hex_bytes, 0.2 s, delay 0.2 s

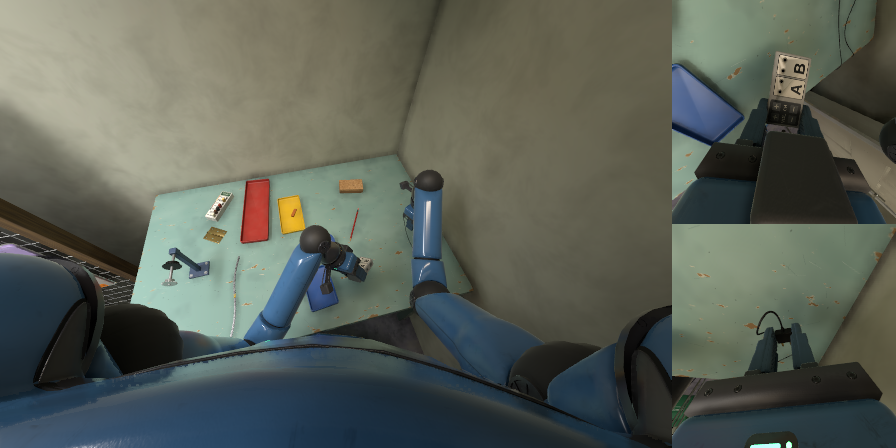R 285 699 443, 10 100 1, 78 -8 62, 23. L 60 669 240, 49 87 -6, 79 -47 -40, 44. Base. Camera 812, 0 85 53, 100 0 0

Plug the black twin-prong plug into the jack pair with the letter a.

89D5A867D8FEA9E80CFF7800800800800800800A28800800800
